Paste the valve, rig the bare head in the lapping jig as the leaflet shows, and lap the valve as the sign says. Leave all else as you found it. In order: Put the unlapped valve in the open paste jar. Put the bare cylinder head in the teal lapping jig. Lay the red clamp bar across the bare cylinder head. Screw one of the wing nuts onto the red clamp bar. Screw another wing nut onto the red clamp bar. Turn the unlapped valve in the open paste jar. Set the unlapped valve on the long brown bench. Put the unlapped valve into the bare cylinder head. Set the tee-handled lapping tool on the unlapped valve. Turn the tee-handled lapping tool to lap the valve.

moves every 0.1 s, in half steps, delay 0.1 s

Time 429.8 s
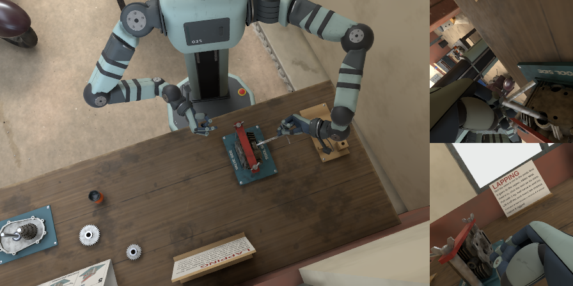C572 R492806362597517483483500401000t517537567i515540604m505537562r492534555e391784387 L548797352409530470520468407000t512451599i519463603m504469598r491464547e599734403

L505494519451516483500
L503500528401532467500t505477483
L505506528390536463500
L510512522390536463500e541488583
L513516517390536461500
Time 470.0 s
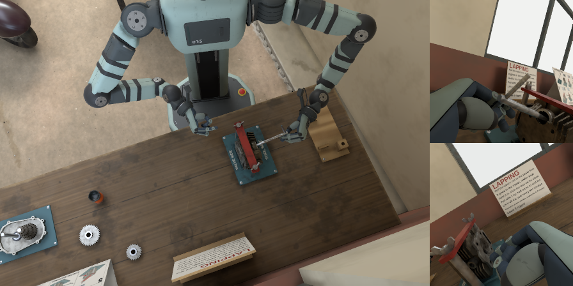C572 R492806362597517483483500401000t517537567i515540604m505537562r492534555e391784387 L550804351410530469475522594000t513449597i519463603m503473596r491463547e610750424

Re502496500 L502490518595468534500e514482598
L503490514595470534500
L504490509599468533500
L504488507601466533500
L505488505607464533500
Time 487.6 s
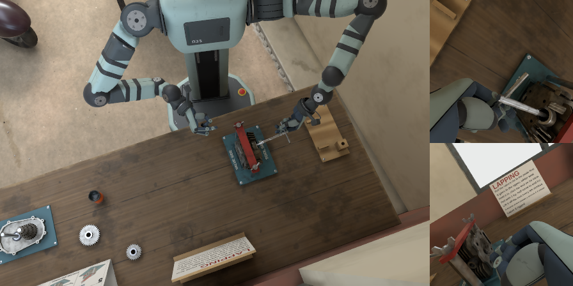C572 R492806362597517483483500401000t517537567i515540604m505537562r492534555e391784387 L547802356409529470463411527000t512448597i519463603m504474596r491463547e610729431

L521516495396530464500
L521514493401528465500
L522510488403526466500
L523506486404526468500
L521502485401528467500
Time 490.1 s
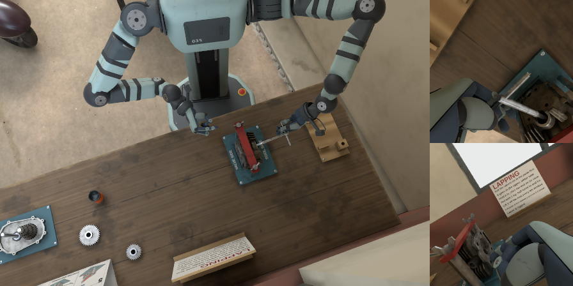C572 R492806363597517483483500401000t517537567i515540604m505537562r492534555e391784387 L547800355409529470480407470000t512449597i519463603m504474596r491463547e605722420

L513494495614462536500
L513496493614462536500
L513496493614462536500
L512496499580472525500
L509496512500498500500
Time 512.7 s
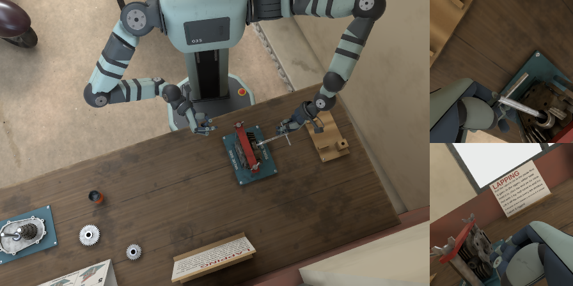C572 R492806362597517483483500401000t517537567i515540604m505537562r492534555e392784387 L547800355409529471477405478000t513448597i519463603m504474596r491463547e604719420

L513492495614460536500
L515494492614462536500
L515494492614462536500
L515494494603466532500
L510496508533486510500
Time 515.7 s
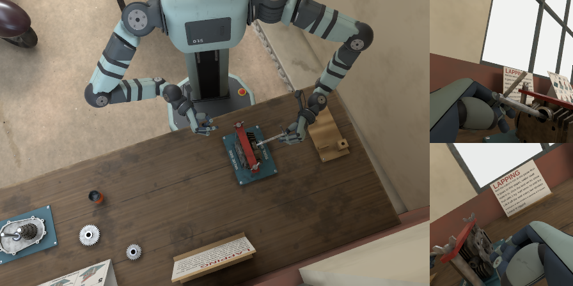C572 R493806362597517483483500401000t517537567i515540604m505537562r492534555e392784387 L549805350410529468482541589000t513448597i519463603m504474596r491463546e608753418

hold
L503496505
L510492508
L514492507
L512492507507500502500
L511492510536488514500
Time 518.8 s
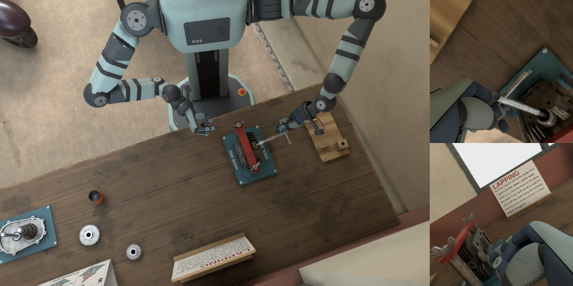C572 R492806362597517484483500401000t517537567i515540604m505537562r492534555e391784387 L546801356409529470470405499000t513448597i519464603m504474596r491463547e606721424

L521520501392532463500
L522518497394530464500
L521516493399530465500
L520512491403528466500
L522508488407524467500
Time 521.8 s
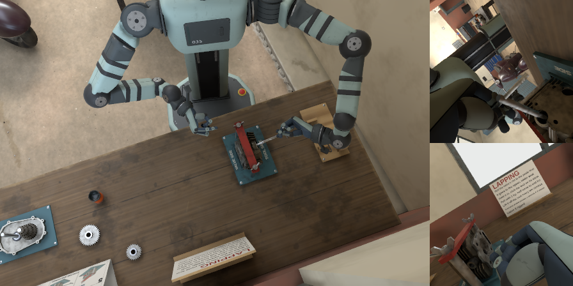C572 R492806362597517483483500401000t517537567i515540604m505537562r492534555e391784387 L547797351409529470528491405000t513449597i519464603m504474596r491463547e599738402

L510500514457512486500
L506500523414526470500
L507504527391534461500
L509510527390534461500
L514514521390536461500e521452567
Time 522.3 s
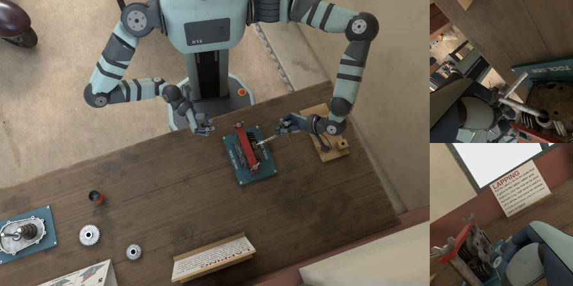C572 R492806362597517483483500401000t517537567i515540604m505537562r492534555e391784387 L546797354409529470505435424000t513448597i519464603m504474596r491463547e600725407

L515518519390534461500e528478573
L518522514389534459500e533502574
L519522510387534460500t507480484e538530577
L520522505390534461500e542558580
L520520499394532462500e540584579
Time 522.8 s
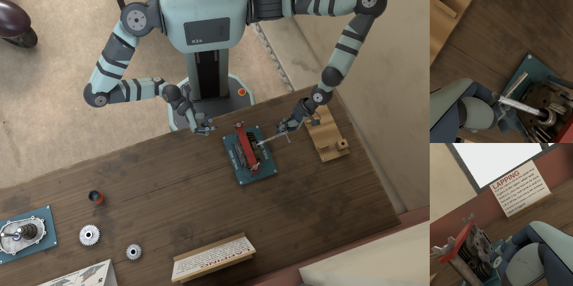C572 R492806362597517484483500401000t517537567i515540604m505537562r492534555e391784387 L547802356409529470464411526000t513448597i519464603m504474596r491463547e609725429

L521518495396530464500e532592572
L521516493399528467500e518588549
L520512491404526468500
L522508488408524469500
L521504486410524469500
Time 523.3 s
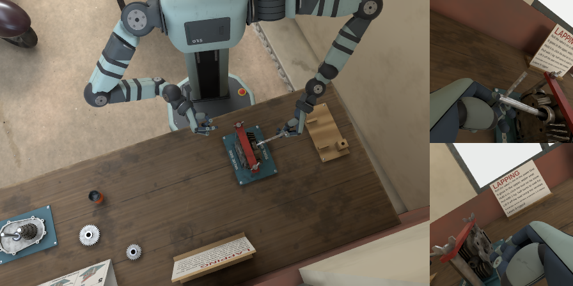C572 R492806363597517483483500401000t517537567i515540604m505537562r492534555e391784387 L549805354409529471463475590000t513448597i519463603m504474596r491463546e613742435

L519496485402528469500
L516490490406526470500
L513488501469506491500
L509488510541482517500
L504488517582470531500
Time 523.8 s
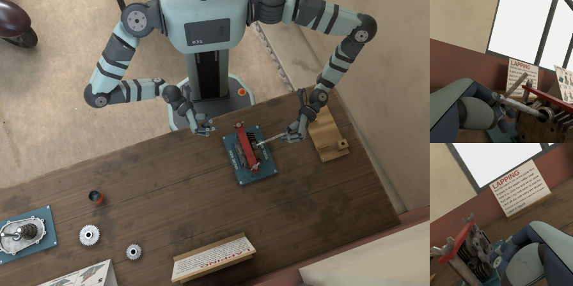C572 R492806362597517483483500401000t517537567i515540604m505537562r492534555e391784387 L550805351410530470476522595000t513449597i519463603m504474596r491463547e610749423

L504490517589468534500
L503492514591470533500e507470562
L504492509594468532500e500460525
L504490507599466533500e488434476
L505488505603464534500e475410442
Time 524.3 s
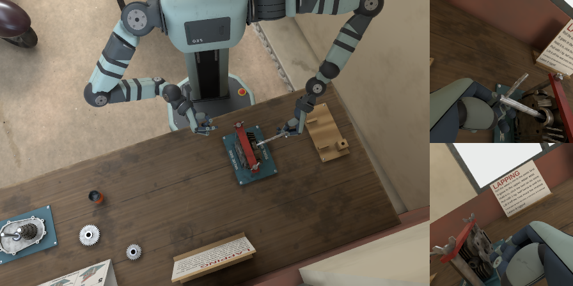C572 R492806363597517483483500401000t517537567i515540604m505537562r492534555e391784387 L548803355409529470458441569000t513449597i519463603m504474596r491463546e613738438

L507486502605464534500e466412428
L508486500610462535500
L510486500612462536500
L512488497612462536500
L513490495613462534500
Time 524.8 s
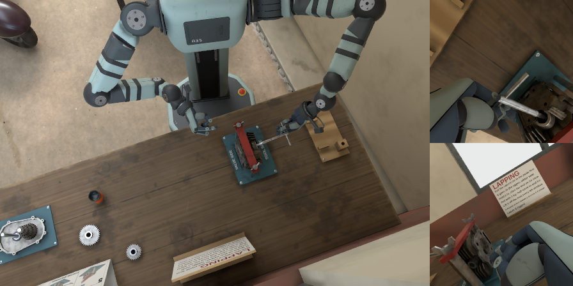C572 R492806362597517483483500401000t517537567i515540604m505537562r492534555e392784387 L547800355409529471477405478000t513449597i519463603m504474596r491463547e604720420

L513492493614462536500
L515494492614460536500
L515496492612460536500
L513496495603464532500
L510496506535488510500
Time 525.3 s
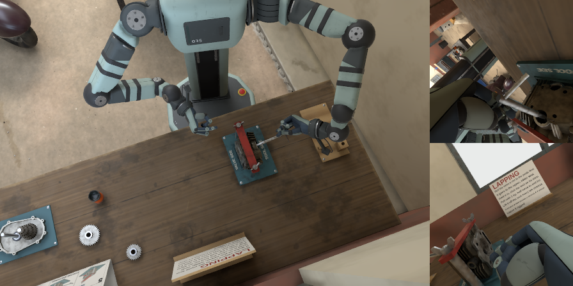C572 R492806362597517483483500401000t517537567i515540604m505537562r492534555e392784387 L547797352409529470520467408000t512449597i519464603m504474596r491463547e598729404

L507498519453514483500
L505502528401530467500
L509508529390534463500
L512514524390534461500e521452567
L515520519390534461500
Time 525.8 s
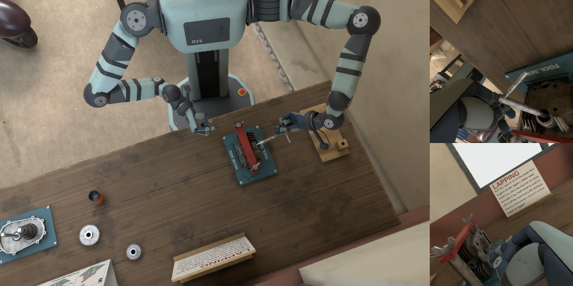C572 R492806362597516483483500401000t517537567i515540604m505537562r492534555e391784387 L546798355409529470492417444000t513448597i519464603m504474596r491463547e601720413

L518522514388534462500
L519522510390534461500
L520522505391532461500
L521520501392532463500
L521518495394530464500
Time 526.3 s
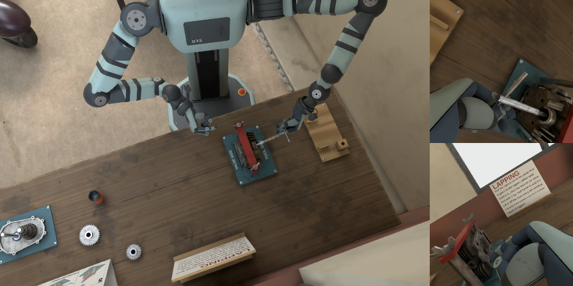C572 R492806362597517484483500401000t517537567i515540604m505537562r492534555e391784387 L547802356409529470462413533000t513448597i519464603m504474596r491463547e609724428

L520516491399528465500
L522512488403526466500
L522508488408524469500
L521504486410524471500
L519496487404528468500
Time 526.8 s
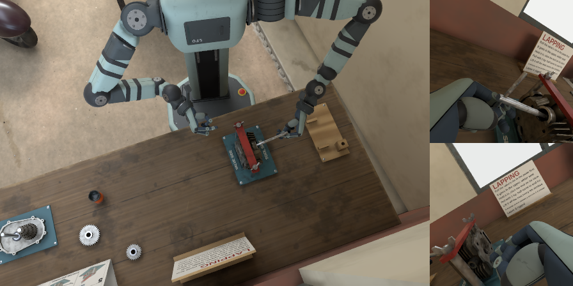C572 R492806362597517483483500401000t517537567i515540604m505537562r492534555e391784387 L549805353409530470466490594000t513448597i519464603m504474596r491463546e612743431

L516490488397530468500
L513490495427520479500
L511494503465508492500
hold
hold
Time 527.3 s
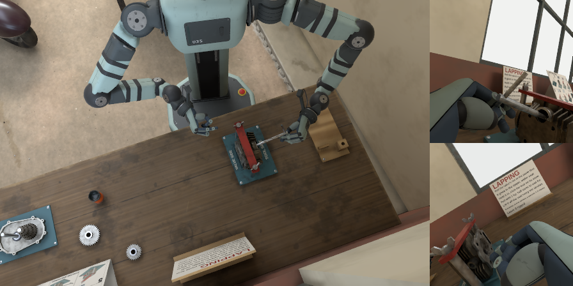C572 R492806362597517483483500401000t517537567i515540604m505537562r492534555e392784387 L550805350410530470483540590000t513448597i519463603m504474596r491463546e608752420

L510492508536486514500
L509492512575474527500
Re498498499 L504490517593468533500e525446595
L504492517591468533500
L503492514591468533500
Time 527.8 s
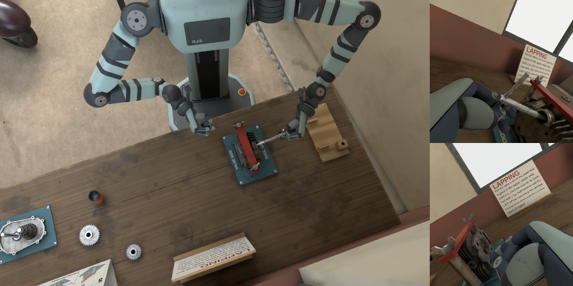C572 R492806362597517484483500401000t517537567i515540604m505537562r492534555e391784387 L549804353410530470465489593000t513449597i519463603m504475595r491463546e612744431

L504492509594468532500
L506490507599468533500
L505488505603466534500
L507488504605462534500
L509486502610462535500
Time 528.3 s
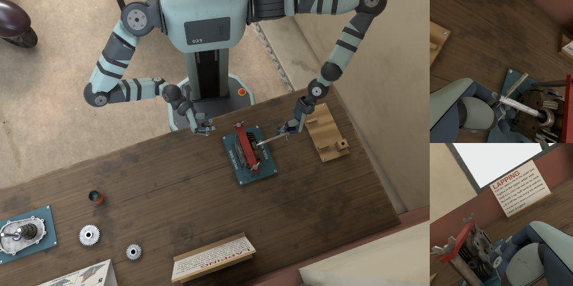C572 R492806362597517483483500401000t517537567i515540604m505537562r492534555e391784387 L547802355409529470463412528000t513448597i519463603m504475595r491463546e609725428

L510486500611462534500
L512488497612462536500
L513490495614460536500
L515492492614462536500
L515494492614462536500
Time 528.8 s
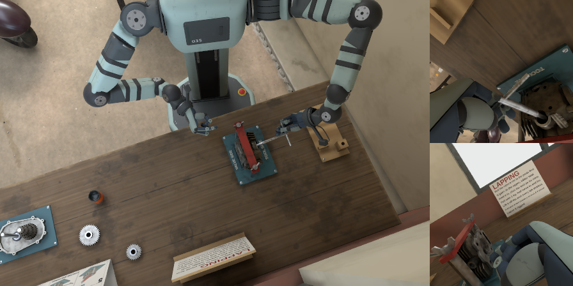C572 R492806362597517483483500401000t517537567i515540604m505537562r492534555e391784387 L546798354409529471494420441000t512449597i519464603m504475595r491463547e601720413

L515496492612462536500
L513496495603464532500
L510496506535486510500
L507498519453512483500
L505502528403530466500
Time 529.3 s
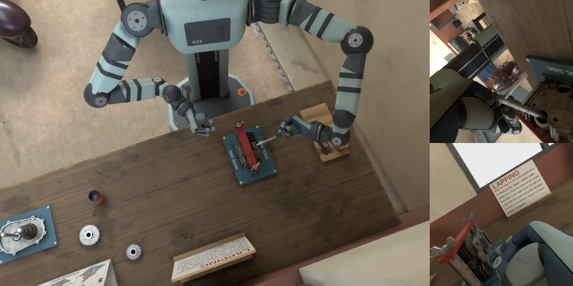C572 R492806362597517483483500401000t517537567i515540604m505537562r492534555e391784387 L546797352409529470518463409000t513448597i519464603m504475595r491463546e599730404

L509508529390534463500
L514514523388534462500t506480485e521452567
L517520518388534462500e529478575
L518522514389534459500e533502574
L519522510389534459500
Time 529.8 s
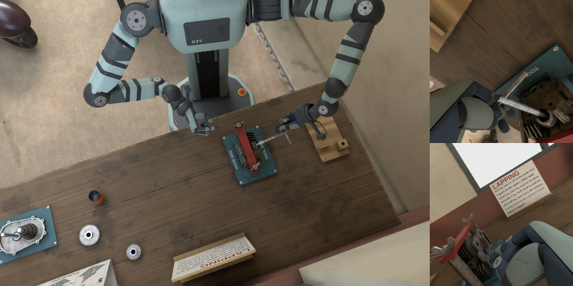C572 R492806362597517484483500401000t517537567i515540604m505537562r492534555e391784387 L546800356409528470480406473000t512449597i519464603m504475595r491463547e603719417

L520522505391534461500
L521520501392532463500
L521518495394530464500
L521516493399528467500
L522512490404526468500
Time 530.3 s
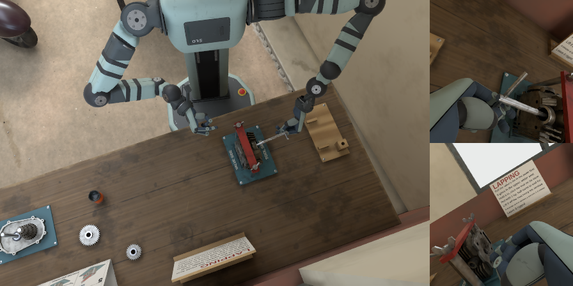C572 R492806363597517483483500401000t517537567i515540604m505537562r492534555e391784387 L548804355409529471459443572000t512448597i519464603m504475595r491463546e613738437

L522508488408524469500
L521504486410524469500
L521498486404526468500
L518492489402528469500
L512488499460508489500
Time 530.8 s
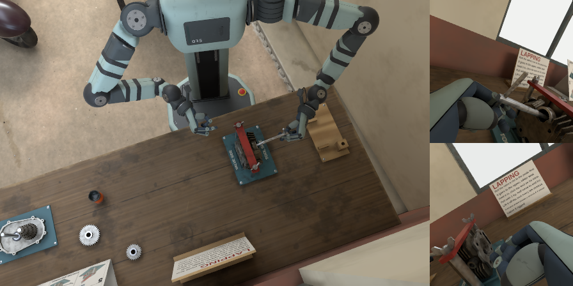C572 R492806362597517483483500401000t517537567i515540604m505537562r492534555e391784387 L550805351409530470477525594000t512448597i519464603m504475595r491463546e610749423

L509488510537484516500
L504488517579470530500
Re500498498 L505490519588470532500e518462588
L505492513591470533500e509470572
L504492509595468534500
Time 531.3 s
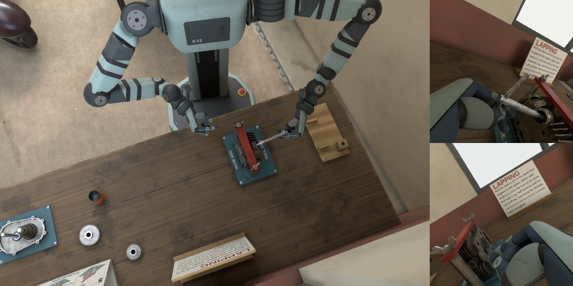C572 R492806363597516484483500401000t517537567i515540604m505537562r492534555e391784387 L549804354409530470462475589000t512449597i519463603m504475595r491463546e613742434

L504490509599466533500
L506488507603466532500
L507488502605464534500
L508488500608462535500
L510486500611462534500
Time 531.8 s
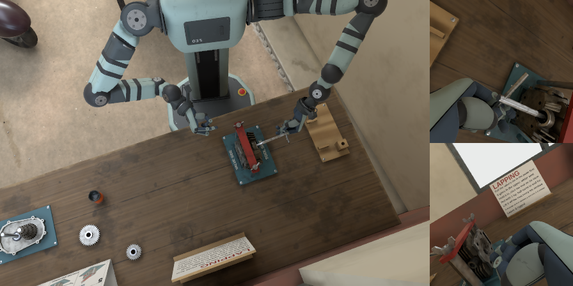C572 R492806362597517483483500401000t517537567i515540604m505537562r492534555e392784387 L547802355409529471464409521000t512449597i519464603m504475595r491463546e609725429

L512486497614462536500
L511490495614462536500
L513492493614460536500
L515494492611462534500
L515496492612462536500
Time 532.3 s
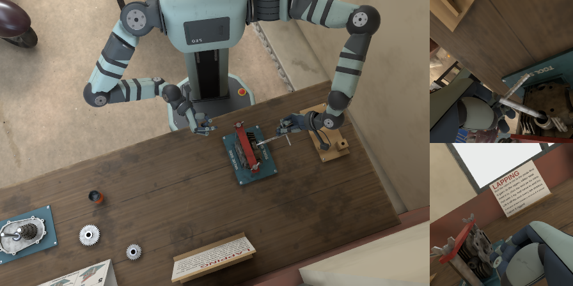C572 R492806362597517483483500401000t517537567i515540604m505537562r492534555e391784387 L546798353409529471502432427000t512449597i519464603m504475595r491463547e600722409

L513496495608464535500
L512496505542484512500
L507498519459510485500
L505502528406528468500
L509508527390534463500
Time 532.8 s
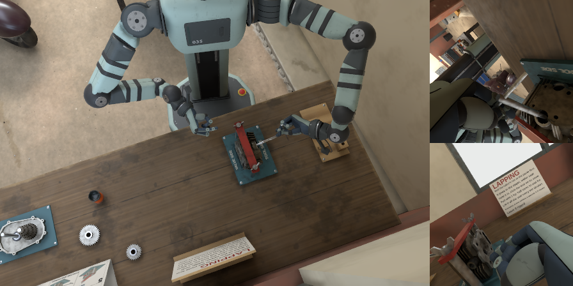C572 R492806362597517483483500401000t517537567i515540604m505537562r492534555e391784387 L546797353409529470515456411000t512448597i519464603m504475595r491463547e599731404

L512514522390534461500e521448567
L515518519390534461500
L518520514390534461500
L519522512390534461500
L520522505390532461500
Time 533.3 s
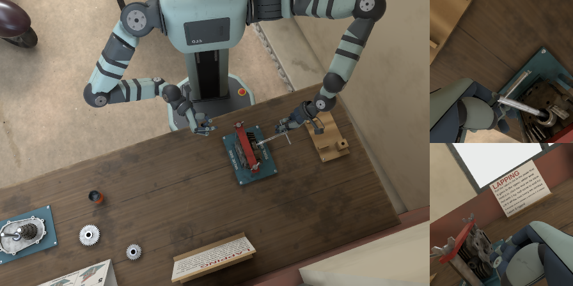C572 R492806362597516484483500401000t517537567i515540604m505537562r492534555e391784387 L546801356409528470470405501000t512448597i519464603m504475595r491463547e606721424

L521522501392532463500
L522518497396530464500
L521516493399528465500
L522514490403526466500
L522508488408524469500
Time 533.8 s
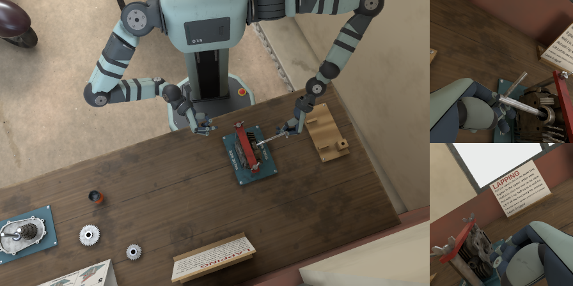C572 R492806363597517483483500401000t517537567i515540604m505537562r492534555e391784387 L548805355409529471460457581000t512448597i519464603m504475595r491463546e613740437

L521506486410524469500
L521498486404528468500
L517492487395530468500
L511492493422522478500
L501496498463508491500
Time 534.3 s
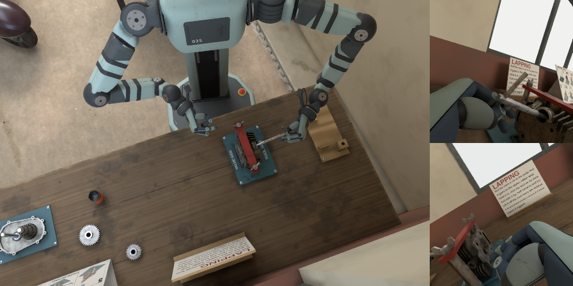C572 R492806362597517483483500401000t517537567i515540604m505537562r492534555e391784387 L550805351409530470480533592000t512448597i519464603m504475595r491463546e610749423

L496498499
L490500500
L489500499
hold
L494498501
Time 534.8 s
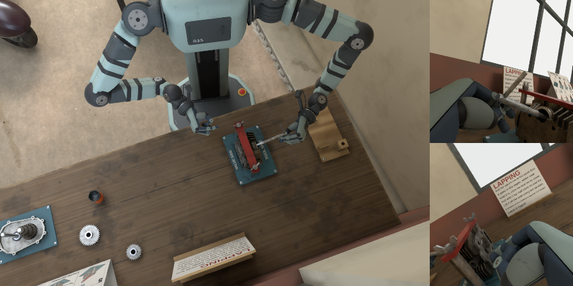C572 R493806363597517484483500401000t517537567i515540604m505537562r492534555e392784387 L549806350410529468482541589000t512448597i519464603m504475595r491463546e608753418

hold
hold
L503494505
L510492508
L514492507
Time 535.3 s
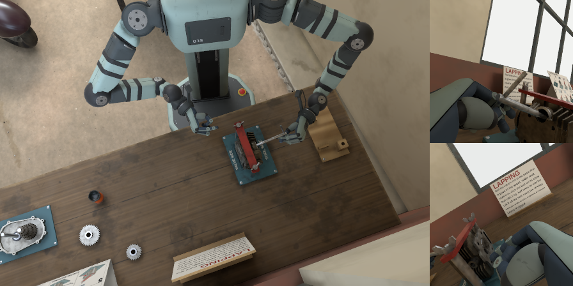C572 R493806362597517483483500401000t517537567i515540604m505537562r492534555e391784387 L549805350410529468482541590000t512448597i519464603m504475595r491463546e608753418

L512492507505500503500
L511492510536488514500
L508492515572476525500
Re498498499 L504490517590470531500e525448593
L504492517591468533500
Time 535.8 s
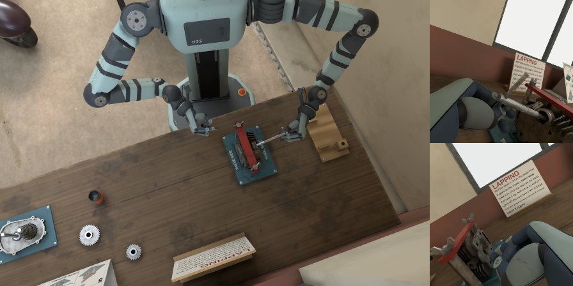C572 R492806362597517483483500401000t517537567i515540604m505537562r492534555e391784387 L549804352410530470470506595000t512449597i519464603m504475595r491463546e611746426

L503492514591468533500
L504492509594468532500
L504490507599468533500
L505488505603466534500
L507486502605464534500
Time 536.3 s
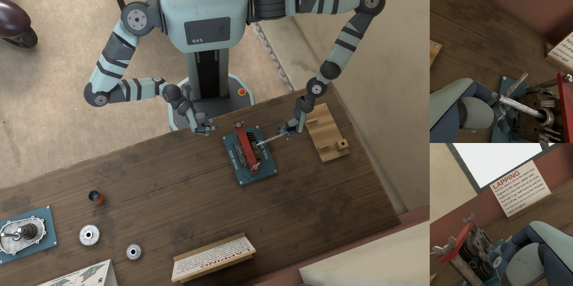C572 R492806362597517483483500401000t517537567i515540604m505537562r492534555e391784387 L548803355409529471459427555000t512449597i519464603m504475595r491463546e612734436

L509486502609462533500
L510486500611460534500
L512488497612460536500
L513490495612462536500
L515492492614462536500
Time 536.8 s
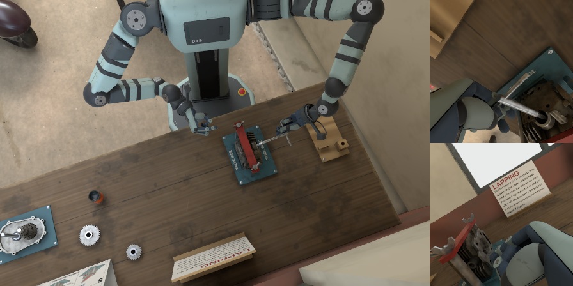C572 R492806362597517483483500401000t517537567i515540604m505537562r492534555e391784387 L547799355409529470485410459000t512449597i519464603m504475595r491463547e603719417

L515494492614462536500
L515496492614462536500t507479483
L513496495603464534500
L510496506533486510500
L507498521451514483500
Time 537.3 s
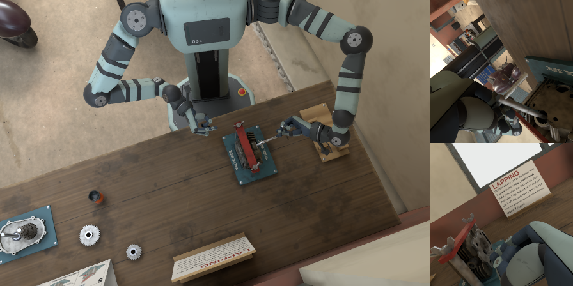C572 R492807362597517483483500401000t517537567i515540604m505537562r492534555e391784387 L547797352409529471523477405000t512448597i519464603m504475595r491463547e599734402

L505502528403530466500t507480484i495515490
L509508527390532463500
L514514523390534461500e521452567
L517520518390534461500i496514492
L518522514389534459500
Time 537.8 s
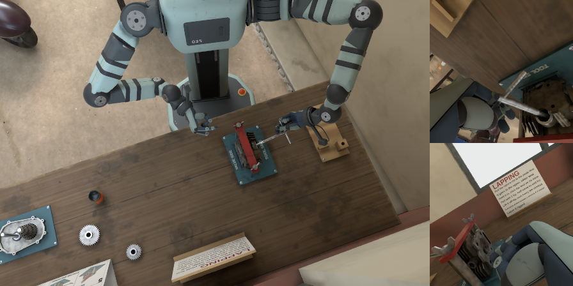C572 R492806362597516484483500401000t517537567i515540604m505537562r492534555e391784387 L546799356409529470484409463000t512448597i518465602m504474595r491463547e603720417

L519522510390534461500t507480485
L520522505390534461500i495515490
L523522501392532463500
L522518497394530464500t507480484
L521518493397528466500i495514491
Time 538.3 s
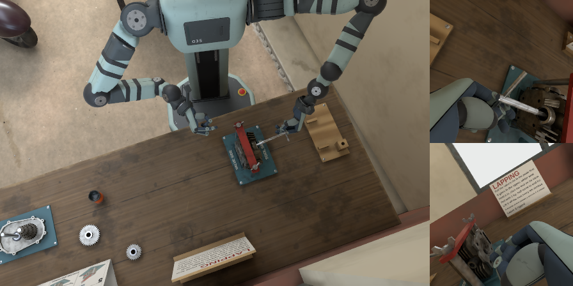C572 R492806362597517483483500401000t517537567i515540604m505537562r492534555e391784387 L548804356409529471459430559000t513448597i518465602m504474595r491463546e612734435

L522514488401526467500i496513492
L523508486407524467500
L523504486408524469500
L521498486402528469500
L516490490406528470500
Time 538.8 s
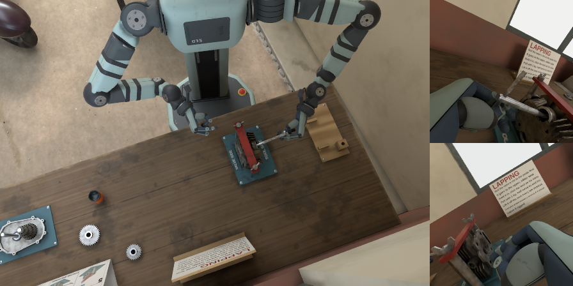C572 R492806362597517483483500401000t517537567i515540604m505537562r492534555e391784387 L549806352409530470469500595000t512448597i518464602m504474595r491463546e612744431

L513488501467506492500
L509488510539482517500i496514491
L506488517577470528500
L506490517586470530500
L505492513586472532500
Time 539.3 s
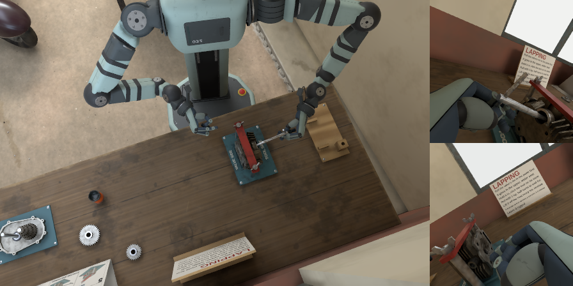C572 R492806363597516483483500401000t517537567i515540604m505537562r492534555e391784387 L549804353410530469463483592000t512448597i518464602m504474595r491463546e613742434

L504492509593470533500e501462529
L506492507597466534500e490438484
L505488505603464532500i496514492e476412446
L507488504605464534500e464404429
L509486502608462535500e457418424
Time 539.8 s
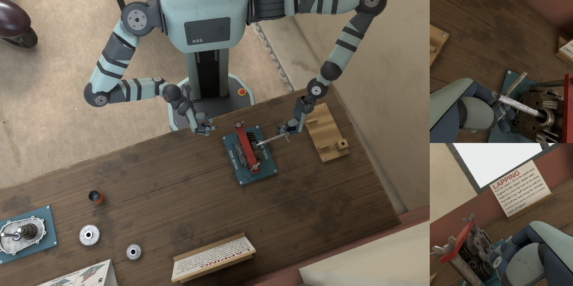C572 R492806362597517483483500401000t517537567i515540604m505537562r492534555e391784387 L547802355409529471460418541000t512448597i518464602m504475595r491463546e611730433

L510488500610462535500e457448424
L512488497611462534500e460480423
L513490495614462536500e469510425
L515492492614462536500
L515494492614460536500
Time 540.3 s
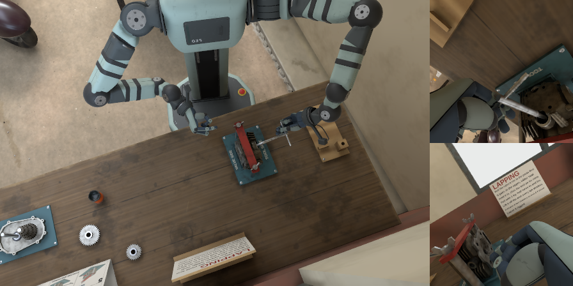C572 R492806362597516483483500401000t517537567i515540604m505537562r492534555e391784387 L546798354409529471496423436000t512449597i518464603m504475595r491463547e599721409

L515496492614460536500
L515496492612462536500
L514498499581472527500
L513500503540486513500
L512500507
